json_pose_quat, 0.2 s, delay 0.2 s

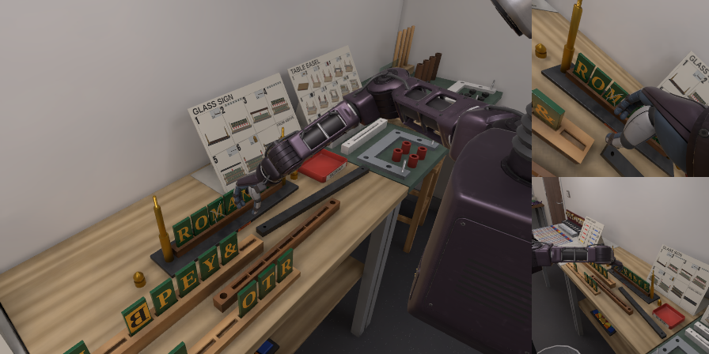R 565 -138 126, 1 9 -100, 100 -5 0, 32, tips 12 16 105, 20 61 106, 5 62 106, -9 34 55, -18 33 50. Base. Camera 85 403 729, 50 -65 -58, -80 -61 -1
{"arm": {"position": [0.565, -0.138, 0.126], "rotation": [0.031, -0.722, -0.690, -0.034], "gripper": 0.032, "thumb": [0.012, 0.016, 0.105], "index": [0.020, 0.061, 0.106], "middle": [0.005, 0.062, 0.106], "ring": [-0.009, 0.034, 0.055], "little": [-0.018, 0.033, 0.050]}, "base": [0.000, 0.000, 0.000]}

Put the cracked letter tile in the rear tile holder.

{"arm": {"position": [0.650, -0.122, 0.134], "rotation": [0.002, -0.742, -0.670, -0.002], "gripper": 0.014, "thumb": [0.014, 0.033, 0.101], "index": [0.019, 0.051, 0.103], "middle": [0.005, 0.052, 0.103], "ring": [-0.009, 0.034, 0.054], "little": [-0.018, 0.033, 0.049]}}
